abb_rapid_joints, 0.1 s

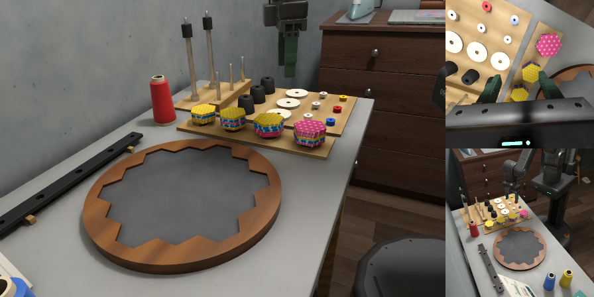R joints -5 37 98 0 45 0, 506 -26 150, 0 -1 -100, -9 100 -1, 67. Torso joints 508. Camera 556 608 334, 12 -85 -51, -99 -10 -7
MoveAbsJ [-5.3,37.1,97.6,-0.5,45.5,0.2], vmax, fine, tool0;
g_MoveTo 66.6;
Set_torso [507.9];

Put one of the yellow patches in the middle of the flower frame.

MoveAbsJ [-8.8,42.7,94.6,-0.2,42.4,2.7], vmax, fine, tool0;
g_MoveTo 63.6;
